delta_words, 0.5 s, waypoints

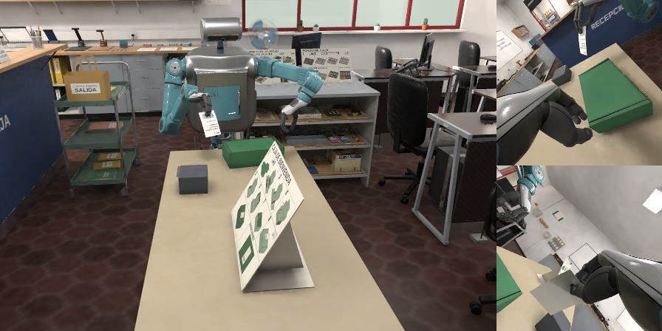R -186 493 1756, 22 68 -70, 42 -71 -56, 0, tips 16 43 123, 22 52 124, 8 52 125. L 177 557 1745, -3 99 10, 87 -2 49, 18, tips 16 -27 124, 21 -58 126, 4 -61 125. Base. Camera 715, 0 39 92, 100 0 0

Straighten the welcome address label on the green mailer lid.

R right 123 away 8 tipnear 2 cw 10 tipright 1t502529484i498481489m496487493 L right 0 close 17t499491500i500508499m500509500 B500500500
